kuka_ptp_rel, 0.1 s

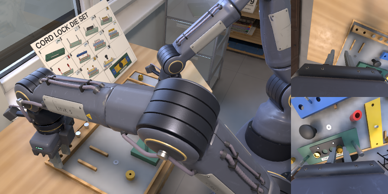R joints -29 32 -1 109 -23 50 60, 393 -50 70, 0 0 -100, -26 -97 0, 21. L joints 4 30 2 76 -22 75 18, 530 293 161, 0 0 -100, 24 -97 0, 32. Torso joints 425. Base. Camera 147 561 740, 35 -65 -67, -88 -47 0

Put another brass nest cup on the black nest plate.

R: PTP_REL {A1 0.08, A2 0.48, A3 -0.16, A4 0.19, A5 -0.18, A6 -0.69, A7 0.11}
R: GRIP(0.3)
